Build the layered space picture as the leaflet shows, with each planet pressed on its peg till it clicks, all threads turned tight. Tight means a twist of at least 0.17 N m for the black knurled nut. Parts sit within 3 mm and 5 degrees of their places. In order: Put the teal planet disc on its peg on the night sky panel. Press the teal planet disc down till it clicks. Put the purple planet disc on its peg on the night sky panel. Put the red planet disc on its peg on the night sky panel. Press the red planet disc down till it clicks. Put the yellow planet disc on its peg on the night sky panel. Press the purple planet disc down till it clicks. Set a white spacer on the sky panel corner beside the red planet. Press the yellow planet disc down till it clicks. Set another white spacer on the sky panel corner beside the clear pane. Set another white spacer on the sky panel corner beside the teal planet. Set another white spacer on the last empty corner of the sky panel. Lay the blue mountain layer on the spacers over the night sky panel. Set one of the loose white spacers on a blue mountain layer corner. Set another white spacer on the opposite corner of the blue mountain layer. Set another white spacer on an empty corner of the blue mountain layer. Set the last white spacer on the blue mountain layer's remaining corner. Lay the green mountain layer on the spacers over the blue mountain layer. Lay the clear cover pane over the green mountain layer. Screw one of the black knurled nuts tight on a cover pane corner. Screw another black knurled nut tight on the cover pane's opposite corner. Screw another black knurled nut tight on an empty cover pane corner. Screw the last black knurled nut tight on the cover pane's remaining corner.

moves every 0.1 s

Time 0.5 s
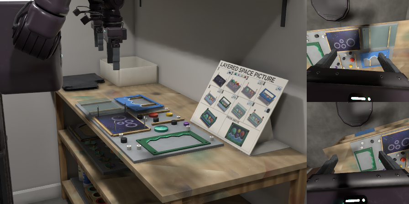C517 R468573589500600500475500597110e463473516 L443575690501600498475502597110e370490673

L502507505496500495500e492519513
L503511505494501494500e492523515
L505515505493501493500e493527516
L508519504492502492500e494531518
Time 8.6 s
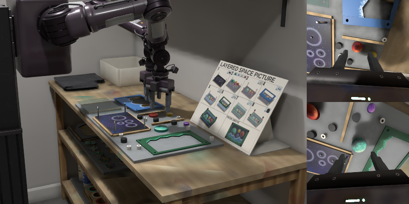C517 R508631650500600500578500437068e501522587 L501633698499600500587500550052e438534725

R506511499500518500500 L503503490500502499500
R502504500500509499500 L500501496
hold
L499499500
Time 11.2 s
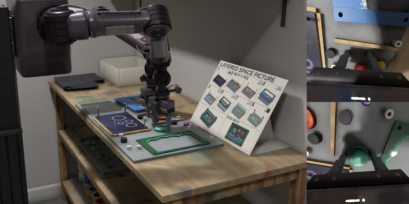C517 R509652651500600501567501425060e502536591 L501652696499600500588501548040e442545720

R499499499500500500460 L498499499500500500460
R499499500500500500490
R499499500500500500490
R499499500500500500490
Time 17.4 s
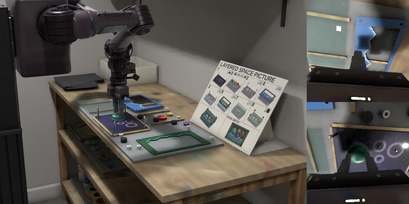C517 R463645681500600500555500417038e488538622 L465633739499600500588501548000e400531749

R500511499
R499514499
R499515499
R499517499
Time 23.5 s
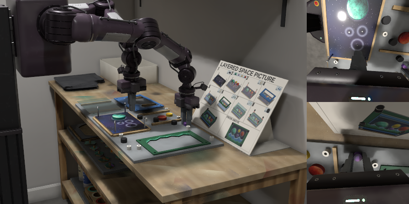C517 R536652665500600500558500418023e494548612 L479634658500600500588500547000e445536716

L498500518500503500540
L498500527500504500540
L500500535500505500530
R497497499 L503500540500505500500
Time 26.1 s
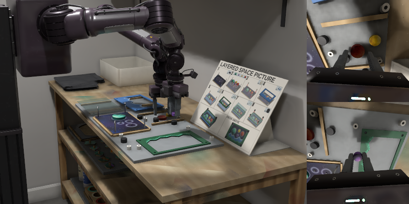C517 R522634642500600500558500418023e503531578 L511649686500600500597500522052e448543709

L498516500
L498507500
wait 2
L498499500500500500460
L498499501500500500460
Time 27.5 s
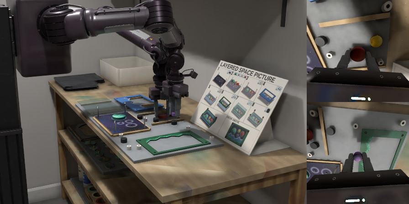C517 R522633642500600500558500418023e503531578 L511648686500600500597500522041e448544709

L489462502e494474514
L480465503
L471475503
L463488501
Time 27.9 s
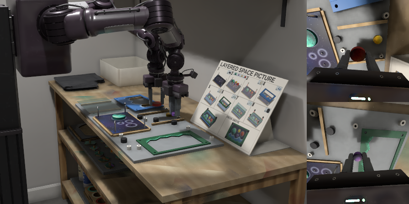C517 R522633642500600500558500418023e503531578 L503634687500600500597500522041e443533719

L458496499
L458499493
L461499486e489498512
L469499475e500498499
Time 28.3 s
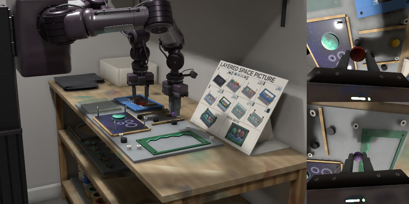C517 R522633642500600500558500418023e503531578 L485633684500600500597500522041e435532728

L478500466
L486500460
L492500458
R499500500 L497499462
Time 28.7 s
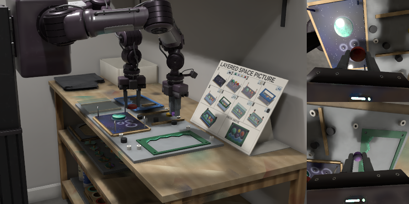C517 R522633642500600500558500418023e503531578 L478634667500600500597500522041e440533722

L499499468500499500500
L499500479
L499500488
L500499495
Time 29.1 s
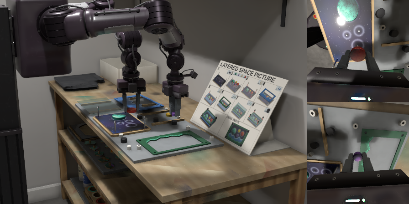C517 R522634642500600500558500418023e503531578 L479634657500600500597500523041e445535715

hold
L499499500
hold
L498502500
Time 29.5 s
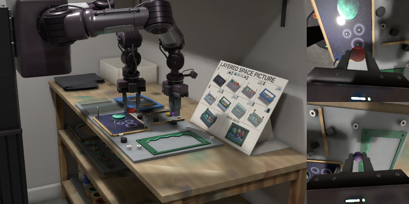C517 R522634642500600500558500418023e503531578 L479634657500600500597500523041e445535715

L498513502
L498525504
L497527504e503513497
L498523502
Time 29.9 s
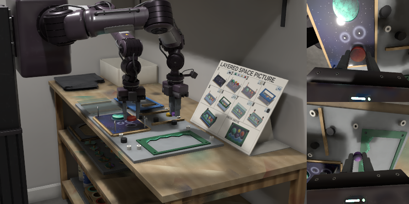C517 R522633642500600500557500418023e503531578 L478644658499600500597500523041e446539714

L498515501
L498508500
L499504500
L499503500
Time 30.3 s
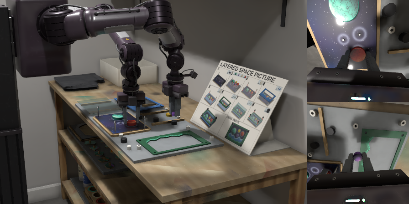C517 R522634642500600500558500418023e503531578 L478648658500600500597500523041e446542713

L499503500
L499503500
hold
hold
L498502500500500500510
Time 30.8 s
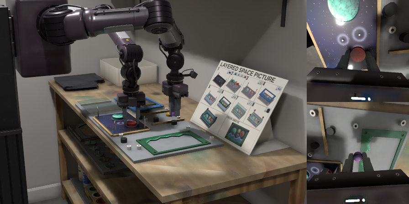C517 R522633642500600500558500418023e503531578 L478648658500600500597500523041e446543713

L498502500500500500508
hold
hold
L499495500
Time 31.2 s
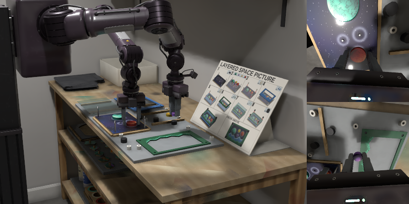C517 R522634642500600500558500418023e503531578 L478649658500600500597500523049e446543713

L499487500
L499486500500500500473
hold
L499498501
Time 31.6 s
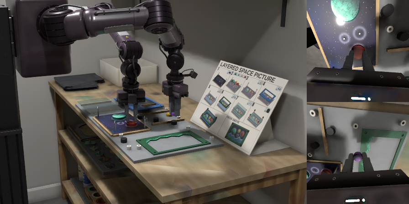C517 R522633642500600500558500418023e503531578 L478645658500600500597500523022e446541714

hold
L499504500
L499511500
L499514500
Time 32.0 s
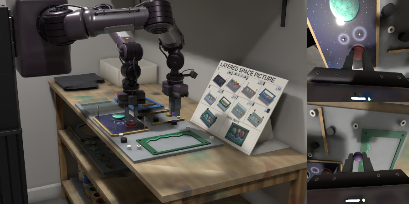C517 R522633642500600500558500418023e503531578 L478647658500600500597500523022e446542714

L499515500
L499517500
hold
hold
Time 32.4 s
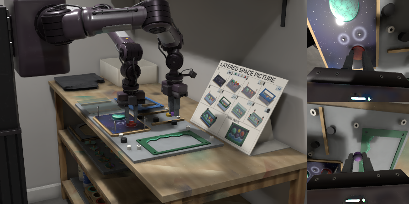C517 R522633642500600500558500418023e503531579 L478647658500600500597500523022e446542713

hold
hold
L499508500
L499498501
L499491504500501500500
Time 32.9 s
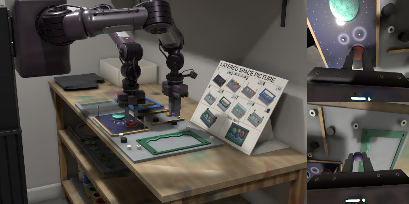C517 R522634642500600500558500418023e503532579 L478647658499600500597501523022e446542714

L499483509500502500518e497486508
R493497501 L498474517500503500500e492480513
R488498503 L499471526500504500500e487480519
R482499506 L503479535500504499500e483484523
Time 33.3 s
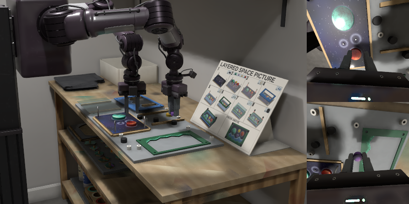C517 R520633643500600500557500418023e503531578 L479637665500600500598500519038e442535720

R476500510500501500500 L506491542500504500500e483488521
R468500513 L511497544500505501500
R460500515 L517499543500505500500
R453500517e498500520 L522500537500505500500
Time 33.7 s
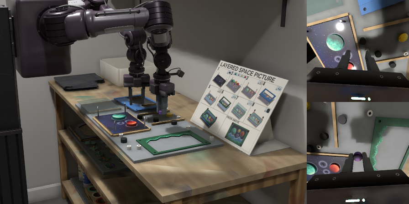C517 R507633648500600500557500418023e503532581 L484634684499600500599501512040e435531728

R449500518e498502522 L528499531500505500500
R449499518500501500500e497505524 L535499523500504499500
R450500518 L541500516500504499500
R453500517 L543500511501505500500
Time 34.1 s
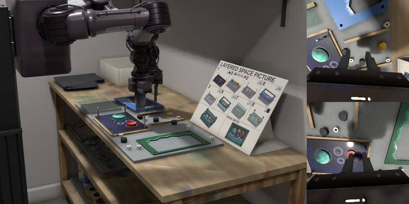C517 R485633657500600500556500417023e502533592 L500635696500600500600501505040e439531723

R457499516 L542499506501505500500
R465500512 L536499502500504499500
R472500509500501500500 L529499501500504499500
R481499506 L519500500
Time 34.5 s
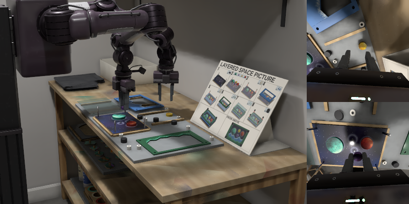C517 R469633663500600500555500417023e499536602 L516635698499600500600501497040e448535709

R489499503 L511499499501502499500
R495500501 L504499500
R498500500
hold
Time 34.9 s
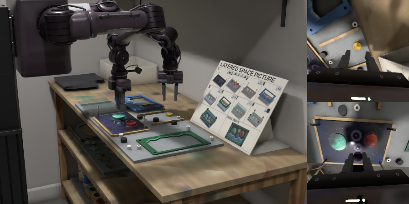C517 R466633664500600500555500417023e498536604 L520634698500600501600500496040e450536705

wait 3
L498499499
hold
L498499499
hold
hold
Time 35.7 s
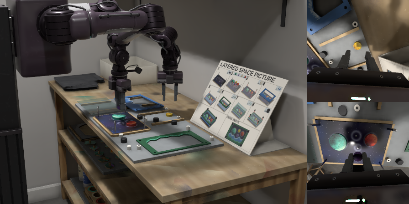C517 R466633664500600500555500417023e498536604 L519634698500600500600500496040e450536706

R499514499 L497512499
R499529498 L497525499
R499531499 L497531499
R500524500 L498529500
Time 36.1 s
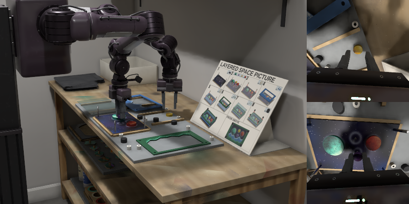C517 R467644664500600499555500417023e497542606 L519645697500600500600500496040e451542704

R499515499 L498523500
R498508499 L498516499500500500460
R499504499 L498507499
R499503499 L498501499
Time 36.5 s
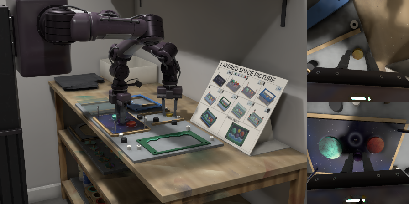C517 R466648664500600500555500417023e497545606 L519651697499600500600501496040e451548700

R499504500
R499504499
R500502499
hold
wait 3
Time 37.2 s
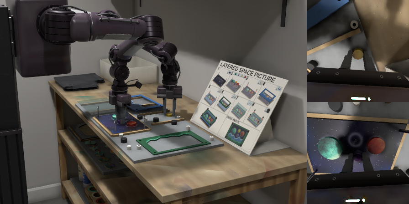C517 R466649664500600500555500417023e497545606 L519651697500600500600500496029e451548700

R499501499500500500510 L498492500
R499501499500500500508 L498482500
L498469500
L498461499
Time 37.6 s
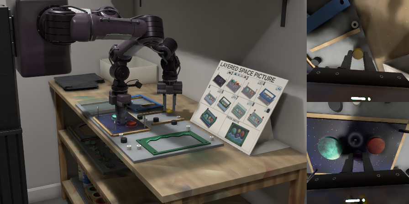C517 R466649664500600500555500417023e497545606 L519644697500600501600500496029e451543704

L498466500
L497477499
L498489499
R500498499
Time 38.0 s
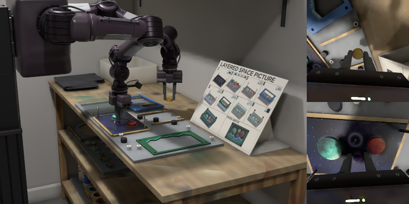C517 R466650664500600500555500417031e497546606 L519633698500600500600500496029e450536706

R499492499 L498500499
R499486499e501488500
R499489500e501492499
Re500499500
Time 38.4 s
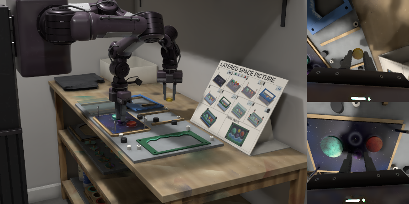C517 R466646664500600500555500417031e497542606 L519634697499600500600501496029e450536706

hold
R499500499500500500469
hold
hold
hold
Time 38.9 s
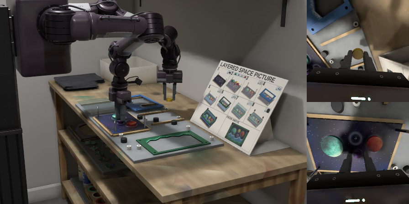C517 R466646664500600500555500417024e497543606 L519634697499600500600501496029e450536706

hold
hold
hold
hold
R499501499
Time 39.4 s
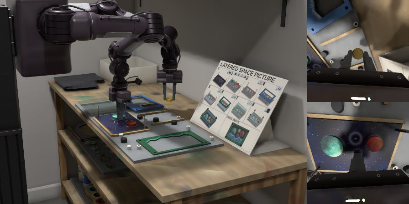C517 R466646664500600500555500417000e497543606 L519634698499600500600501496029e450536706

R499507499
R499513500
R499515499
R499518499
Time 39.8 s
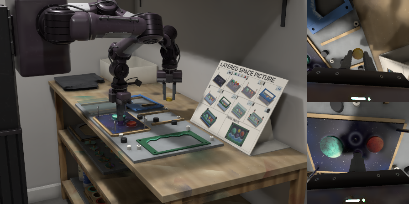C517 R466647664500600500555500417000e497544606 L519633697500600501600500496029e450536706

R499519499
hold
hold
hold
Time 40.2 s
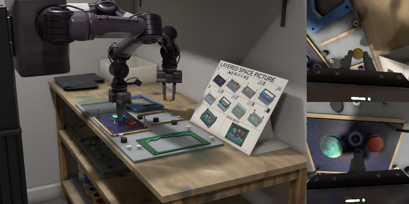C517 R466647664500600500555500417000e497544606 L519634697500600501600500496029e450537705

L500499501
hold
L501499502
L501499503
hold
L500500502
hold
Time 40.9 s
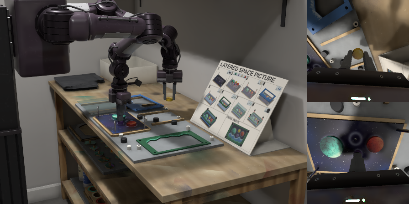C517 R466647664500600500555500417000e497544607 L519633698500600501600500496029e450537705

hold
R499509499
R500500499
R503492498
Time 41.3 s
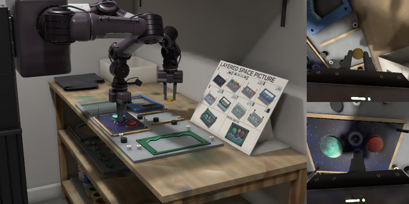C517 R467646664500600500555500417000e497544606 L520634698499600500600501496029e450537705

R507484495501500500526
R513475491501499500500
R522471487500498499500
R532478484500497500500
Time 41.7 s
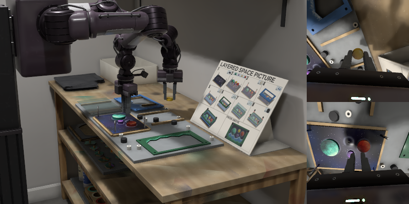C517 R475636660500600500557500418022e500537599 L519633698500600500600500496029e450536706

R540489482500497500500
R546496479e506489471 L496501497
R549499477500498500500 L490500494
R550500476 L482499490
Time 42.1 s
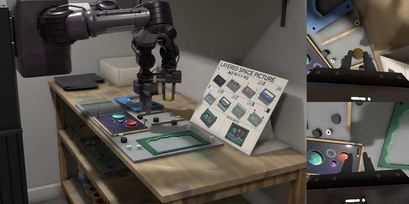C517 R496634650500600500560501420026e503532586 L517633696500600501600500496029e449536708

R550500476500498500500 L475499486
R549500476499497499500 L466499481
R550499477 L459500476
R550499477500498500500 L454500473
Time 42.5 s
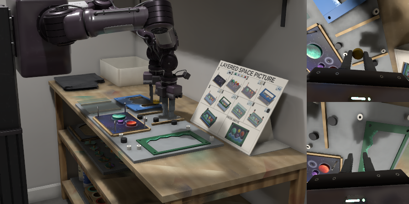C517 R519634640500600500562500422026e503531576 L502633687500600501600500496029e443533718

R550500477500498500500 L452500471
R550500477500498499500e500499500 L453500472
R549500477500497499500e500500505 L457500474
R546499478e500502509 L465500479
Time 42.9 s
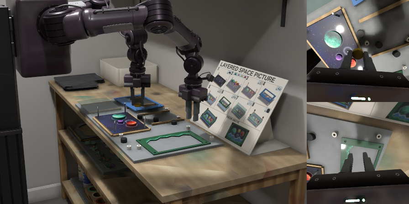C517 R541635629500600500566500424026e503530574 L483633675500600501600500496029e438533725

R541499481500498500500e501509510 L472500484e498500503
R534499485500498500500e502513510 L481500489
R525500488500498499500 L489500494
R517500492500498499500 L494500497
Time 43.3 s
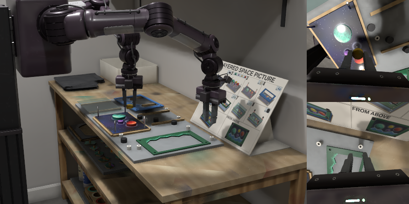C517 R555634623500600500567501426026e503533577 L476633671500600501600500496029e438533725

R509499495
R503499498
L498500500
R498499500
hold
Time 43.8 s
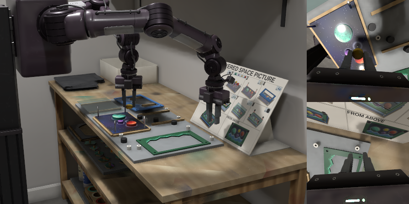C517 R558634622500600500568500427026e503534578 L476633671500600500600501496029e438533725

hold
hold
R497499500 L498499500
L498500499
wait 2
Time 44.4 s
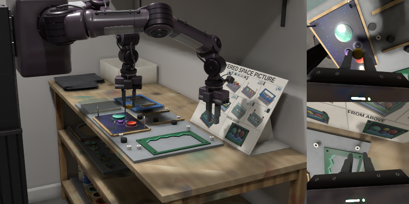C517 R557634622500600500568500427026e503534578 L475634670499600500600501496029e438533725

hold
R497512501 L498513500
R497526501 L498526500
R497532500 L499527500
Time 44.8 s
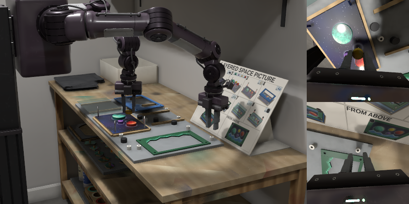C517 R557642622500600500568500427026e504537580 L475641670499600501600501496029e439537724

R498530500e498526511 L499522500
R497524500e498524510 L498514500
R497517499500500500474 L498508500
R498507500 L498504500
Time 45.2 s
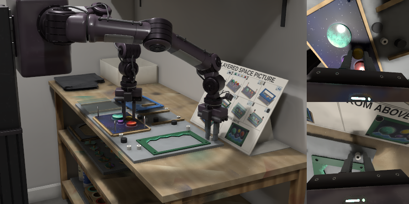C517 R557652622500600500568500427026e503546582 L475647670499600501600501496029e440541723

R498501500 L499503500
L499503500
L499504500
hold
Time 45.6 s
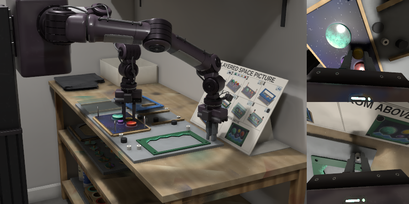C517 R557652622500600500568500427014e503546583 L475648670500600501600501496029e440542723

hold
hold
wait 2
R498492500 L498501500500500500510
R496483501 L498501500500500500508
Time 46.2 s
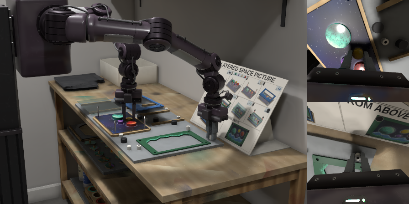C517 R557650622500600500568500427014e503546582 L475648670500600501600500496029e440542723

R491469503
R485459505500501500500
R478460508500502500500
R471467511500502500500
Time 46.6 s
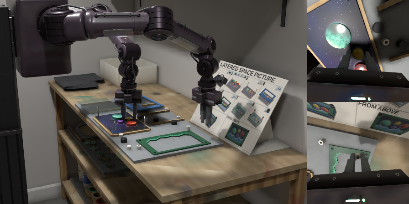C517 R550634625500600501567500426014e504536574 L475649670499600501600501496037e440542723

R465479514499502501500
R461491516499502501500 L499498501
R461497516500502500500 L499493502
R463499515500503500500 L499487501499500500463
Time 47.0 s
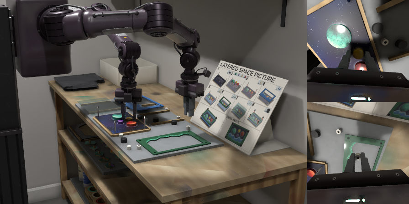C517 R534630632500600500564500423014e503533570 L475647670499600500600501496030e440542723

R469500512 L499490500
R476500510500502500500
R484499507 L499499500
R490499504
